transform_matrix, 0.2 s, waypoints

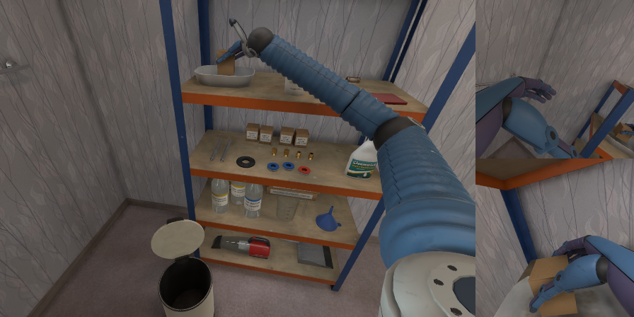R 907 -570 1243, 79 35 -50, 49 -85 18, 65, tips 15 -4 143, 23 75 142, 6 76 142, -11 78 138. L 773 53 1414, 15 -93 -34, -99 -12 -12, 116, tips 15 27 139, 23 -111 142, 6 -111 142, -11 -111 137. Camera 92 -55 1408, 67 -49 -56, -58 -82 3
right matrix: 0.367 0.489 0.792 0.907 0.384 -0.854 0.349 -0.570 0.847 0.176 -0.501 1.243; gripper: 0.065; thumb: 0.015 -0.004 0.143; index: 0.023 0.075 0.142; middle: 0.006 0.076 0.142; ring: -0.011 0.078 0.138
left matrix: -0.075 -0.985 0.154 0.773 -0.354 -0.118 -0.928 0.053 0.932 -0.124 -0.340 1.414; gripper: 0.116; thumb: 0.015 0.027 0.139; index: 0.023 -0.111 0.142; middle: 0.006 -0.111 0.142; ring: -0.011 -0.111 0.137

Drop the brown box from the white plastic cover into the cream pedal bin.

right matrix: 0.367 0.489 0.791 0.900 0.385 -0.855 0.349 -0.563 0.847 0.176 -0.502 1.276; gripper: 0.050; thumb: 0.015 0.002 0.144; index: 0.022 0.071 0.141; middle: 0.006 0.073 0.141; ring: -0.011 0.077 0.138
left matrix: -0.076 -0.985 0.154 0.773 -0.353 -0.118 -0.928 0.053 0.933 -0.125 -0.339 1.413
